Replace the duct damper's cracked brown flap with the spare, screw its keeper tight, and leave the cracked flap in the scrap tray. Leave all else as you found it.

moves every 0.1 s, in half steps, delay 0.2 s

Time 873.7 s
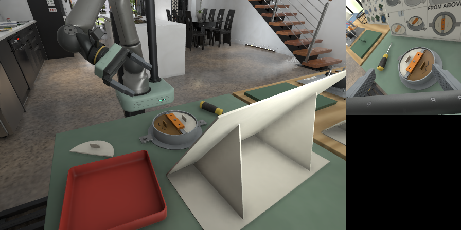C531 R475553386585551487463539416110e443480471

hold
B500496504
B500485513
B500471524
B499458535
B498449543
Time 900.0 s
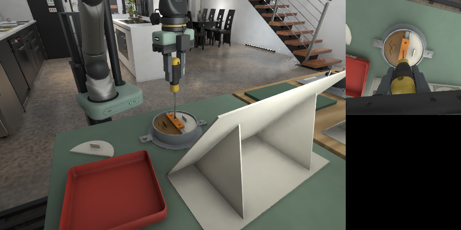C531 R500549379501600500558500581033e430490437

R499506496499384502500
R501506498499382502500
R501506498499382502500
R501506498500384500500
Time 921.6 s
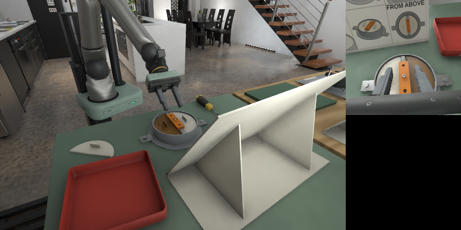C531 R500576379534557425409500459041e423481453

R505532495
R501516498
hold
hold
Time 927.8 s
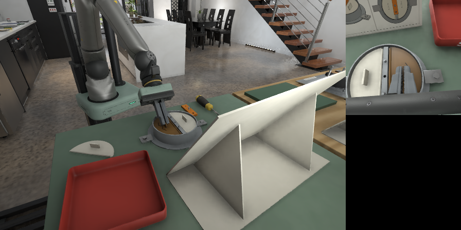C531 R492586373529571436409500458003e422482450

R497466495
R484462470500506500500
R462476431500512500500
R446492404500516500500e489512459
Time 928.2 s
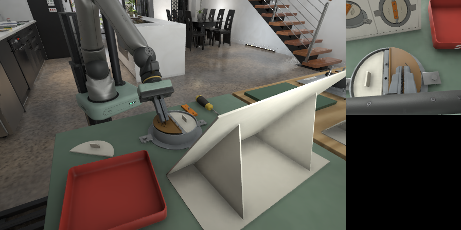C531 R490580371528571435408500460003e420481452

R442498396500518500500
R442498396498518499500
R442498396498518499500
R442498398500518500500
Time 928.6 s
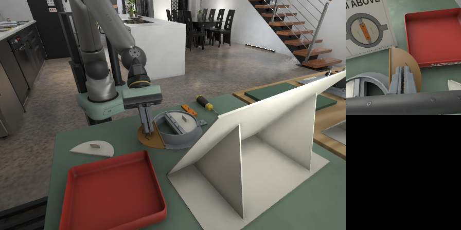C531 R478579348519571432404500473003e418484442

R442500398500518500500
R445502401498518499500
R447504408498516499500
R460522430500512500500
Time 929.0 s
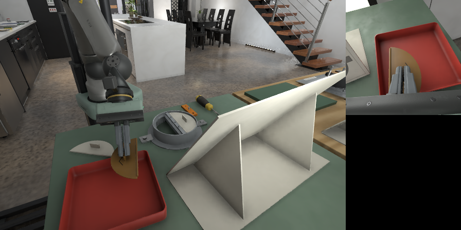C531 R465580325510571430401500486003e416491430

R478550460
R494562484498502499500e516526471
R499552498e518518482
R498532499500500500521
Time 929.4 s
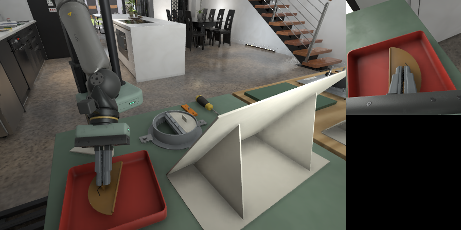C531 R460589315506571430400500492003e417498421

R502514501
hold
hold
hold
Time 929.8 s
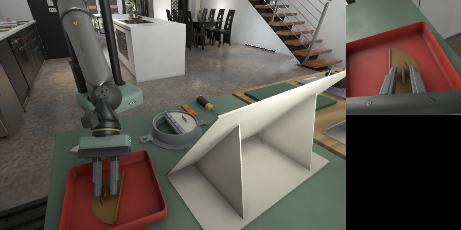C531 R459593315506571430400500492024e419499420

hold
R499478502
R499458502500502500500
R496456505500510500500
R493468510500522500500
R486476521500542500500
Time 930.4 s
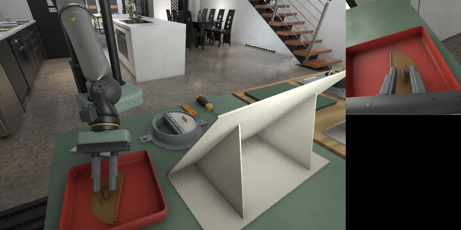C531 R459587315505571429400500494024e417497422

R479482529500556500500
R477490535500562500500
R477494537502564501500
R479498536502562501500
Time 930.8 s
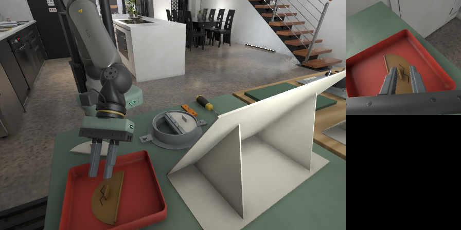C531 R455582321477571433406501533024e424496425

R479500536500560500500
R478498541500566500500
R476496547502574501500
R476496554502578501500
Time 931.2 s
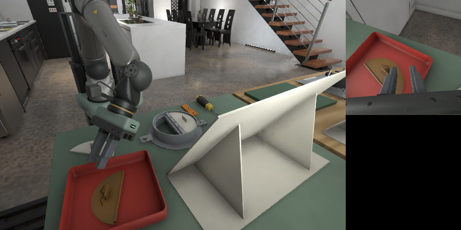C531 R451581329453571448427501568024e431500423

R475498557502580501500e521536471
R480498555502572501500e512532472
R482500549502562501500
R485498546502550501500
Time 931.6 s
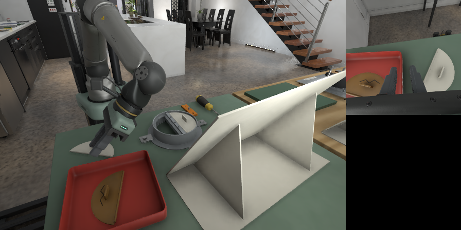C531 R446580341433572484477501597024e436506418

R487498540502540501500
R488500534500528500500
R489502530500518500500
R486502535
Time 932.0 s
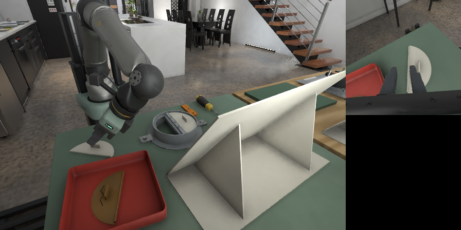C531 R443580350431572509512500599024e436508417

R482502541
R488500528
R498500508
hold
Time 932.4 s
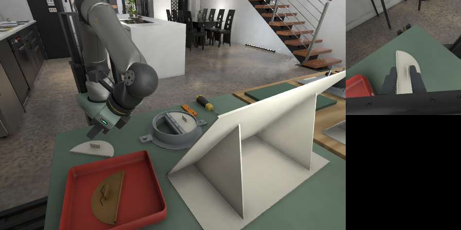C531 R439580358432572512518500598024e434503421

hold
R500500500
hold
R498508501
R494522500
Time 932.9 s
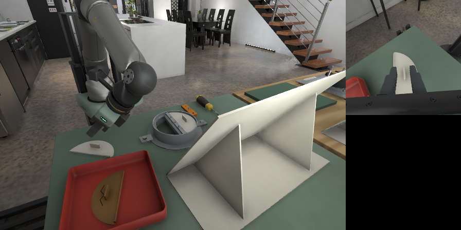C531 R439581358432572512518500598024e434503421

R489536501
R487548502500502500500
R487548502
R491540502
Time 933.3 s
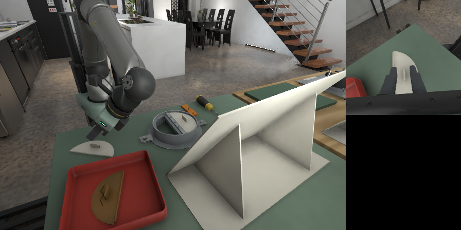C531 R437588359432572513518500598024e434504419

R495526503
R498512499500500500500
R500502500
hold
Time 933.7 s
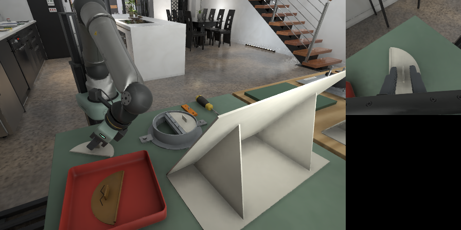C531 R436594359432572513519500598024e434506418

hold
hold
R500500500500500500476
hold
hold
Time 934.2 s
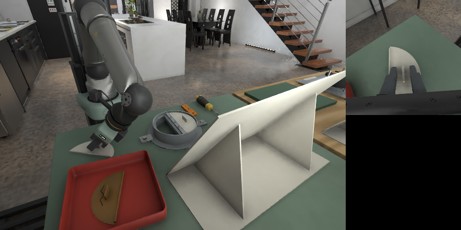C531 R436594359432572513519500598004e434506418

hold
R500496500
R500474500
R500450500500498500500
R506438502500492500500
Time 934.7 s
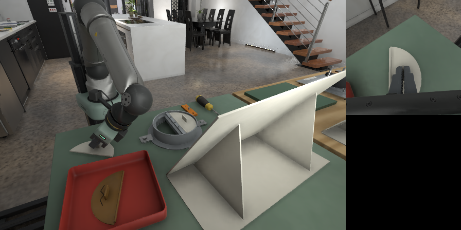C531 R436593359432572513519500598003e434505418

R516440502500482500500
R534458505500458500500
R550480508499436502500
R559494511499428502500
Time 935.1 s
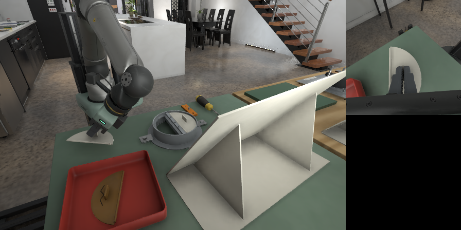C531 R438580359431572505507500600003e433498426

R561498511500426500500e488464551
R565498512501424498500
R565498512501424498500
R567500513500424500500
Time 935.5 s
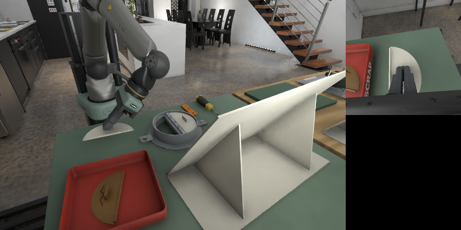C531 R452579362438572467453500588003e431491437

R568500515500426500500
R572498518501424498500
R572498518501424498500
R571500520500424500500
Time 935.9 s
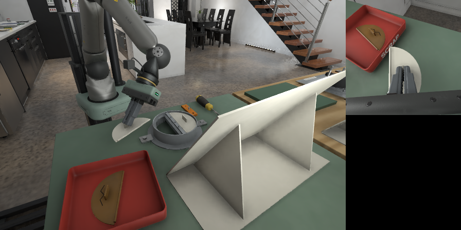C531 R467579365467572439412499547003e427484448

R571500522500424500500
R574500525501422498500
R572504525501426498500
R548512516501452498500
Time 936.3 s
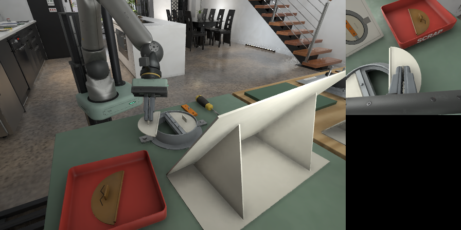C531 R486579371512572432402499481003e421481454

R519516507501478498500
R504512501
hold
R501500498500500500500
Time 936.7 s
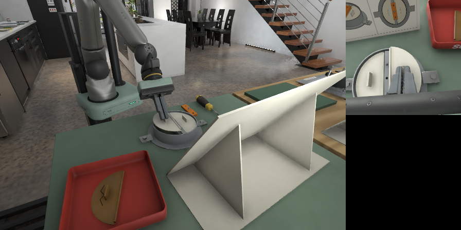C531 R492581374529572437409500458003e421481454

hold
hold
R501504502505500504500
R503508505511500505500
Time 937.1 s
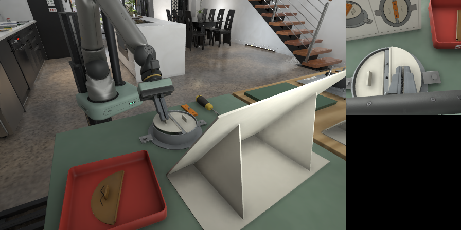C531 R492582373529572437409500458003e421481454

R503508503
R500508500
R501506498498500499500
R501504496494500498500
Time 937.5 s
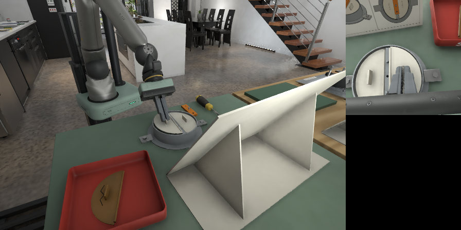C531 R493583374527575440409500458003e421481452

R499502498492500498500
R498502499495500496500
R498504499
R498506499
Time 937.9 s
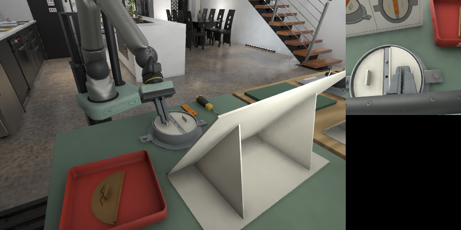C531 R493584374528573437409499458003e422482452

R500508500
R502508501500500500521
R502506501
hold
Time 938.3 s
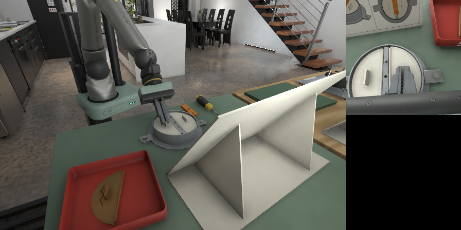C531 R492585373529572437409500458007e423482451

hold
hold
hold
R500476500
R501452502498500499503
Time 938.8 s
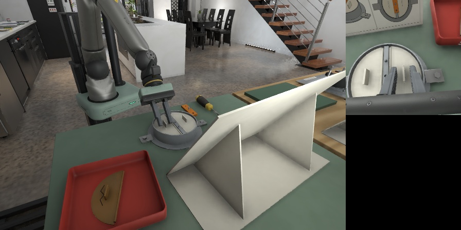C531 R493586374529572437409500458024e423482451

R507446519
R519456537496500499505
R534482562492498498500
R545508584489498495506
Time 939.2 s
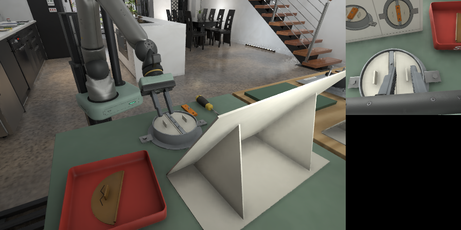C531 R494575378529571436409500458032e420479459

R551518591489500495500
R550518593489500495500
R550520593489500495500
R548520593489500495500
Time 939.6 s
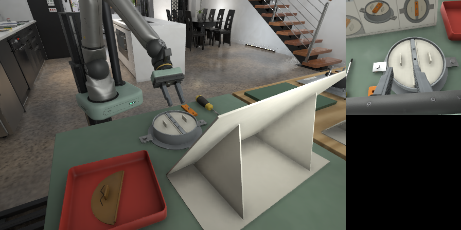C531 R505578397532564430409500458038e424479463

R541516576491500495500
R528512554493498496503
R515506529
R505502510
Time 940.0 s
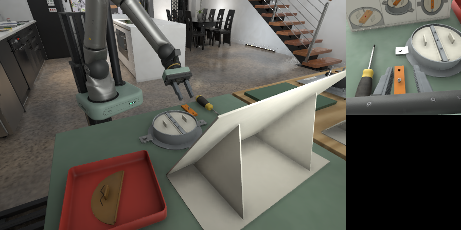C531 R514581414535557426410500457041e432481462

hold
hold
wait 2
R502514494
R505530491e523514471
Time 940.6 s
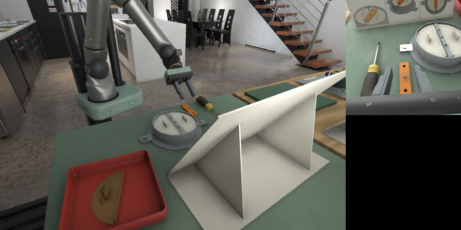C531 R515582415535557426410500457041e432482462

R506544487
R506548485
R505542489
R504532493
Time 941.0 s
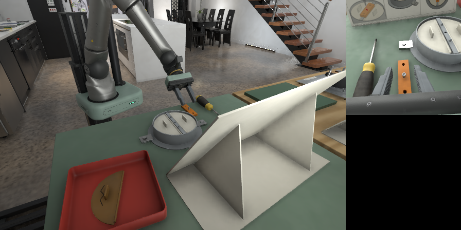C531 R516590413535557426410500457041e439486456

R501516496
hold
hold
hold
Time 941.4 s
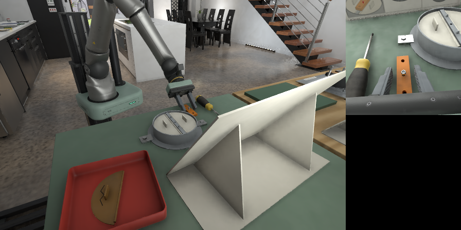C531 R516595412535557426410500457041e442488453

hold
hold
R500500500500500500460
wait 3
R502488501
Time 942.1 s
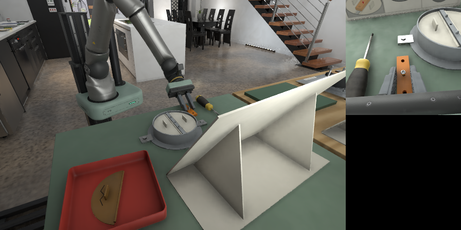C531 R516595412535557426410500457025e442488453

R502464501
R499440498
R496426493
R487436473
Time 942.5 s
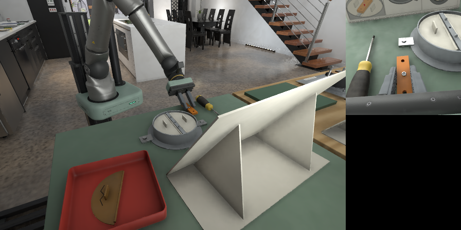C531 R516589412535557426410500457025e437484457

R473462442500502500500
R463484417
R460496406
R457500402
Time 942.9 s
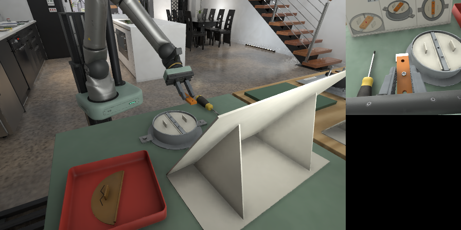C531 R512578403535557426409500458025e428481460

R456500400500502500500
R463504419
R480516455
R492518483
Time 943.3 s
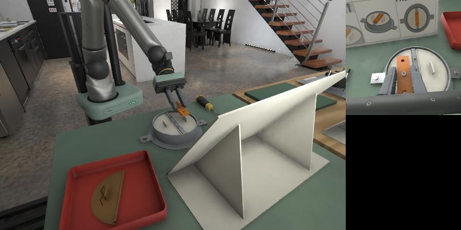C531 R502578379534558426409500458025e425481455

hold
hold
R500500500
hold
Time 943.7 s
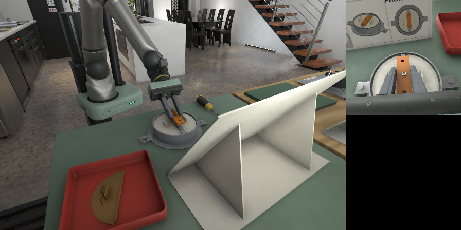C531 R501580377534557426409500458025e426482453

R500502500
R501506502498502499500
R501508502
R500508500
R500508500
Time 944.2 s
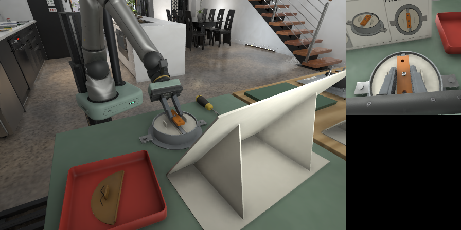C531 R501582377534557425409500459025e427483452

R500508500
R500508500
R498508499
R498506499
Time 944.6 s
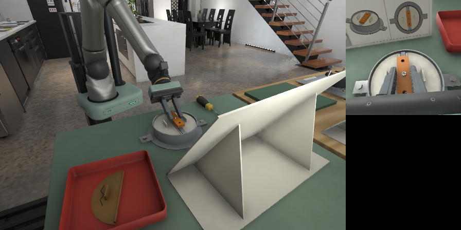C531 R501583377534557425409500459025e428483451

R498506499
R500506500500500500515
hold
hold
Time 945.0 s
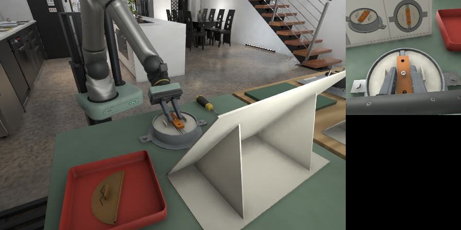C531 R501585377534557425409500459040e428484450

hold
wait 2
R500478500
R501456502500500500503
R512456522498500499500
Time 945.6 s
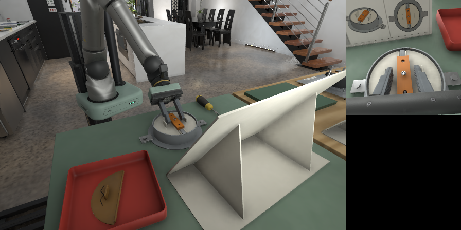C531 R501583377534557425409500459040e427483451

R529468546494500498506
R543486568491498495500
R550504581489498495509
R554512586489500495500
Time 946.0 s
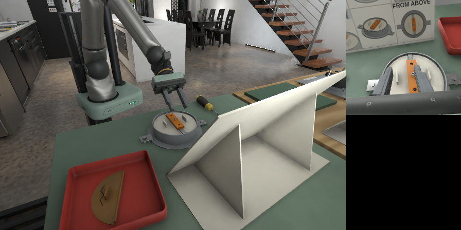C531 R507576386535553423409500459046e427481457

R556510589489500495503
R554510588487498494500
R554510588487498494500e555522495
R554510588489500495500e559526496
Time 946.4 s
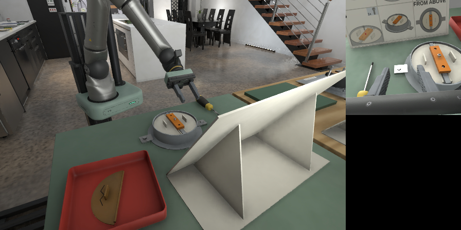C531 R519578406538544419409500458052e437484458

R551510585489500495500
R544510573491498495500
R533506553492498498500
R516504525496500499500
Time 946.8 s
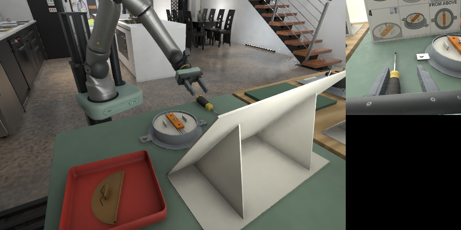C531 R530580425540536416410500457052e450490459

R506502508
hold
hold
R502514492491500495500
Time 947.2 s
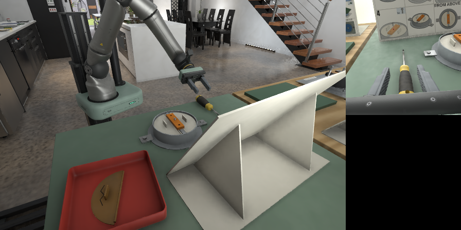C531 R532581428540534415410500457052e453492460

R504528485480500490500
R508542479470498487500
R509546477465498484500
R509546484475498487500
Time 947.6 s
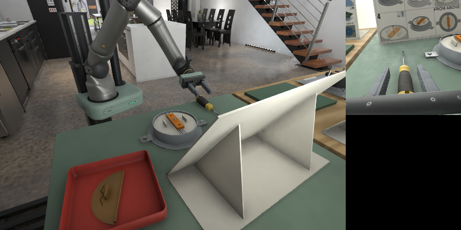C531 R533586425542520411410500457052e462499458

R505536491487498494500
R502520494494500498500
hold
hold
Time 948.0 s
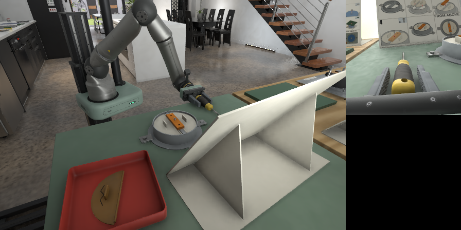C531 R534594422544506410410500456052e473510456

hold
R500500500500500500460
R498500499500500500460
R500500500500500500460
R500500500500500500490
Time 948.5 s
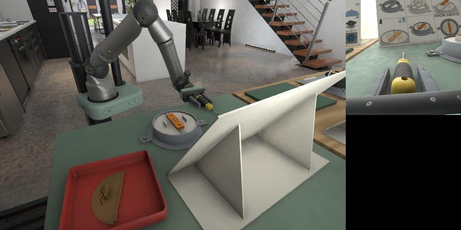C531 R534594422544505410410500456038e473510456

R500496500502500501490
R499472498509500505490
R495444495518500509500
R487416488527500514500e393408505
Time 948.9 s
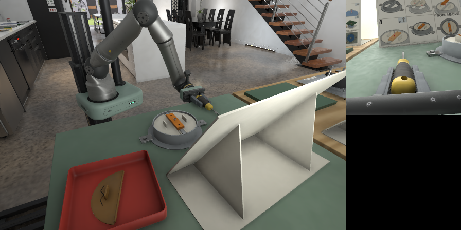C531 R534593422544507410410500456033e470506457

R478400481536500521500e363398515
R467394476538498526500
R462398473538496527500
R457412467536496527500
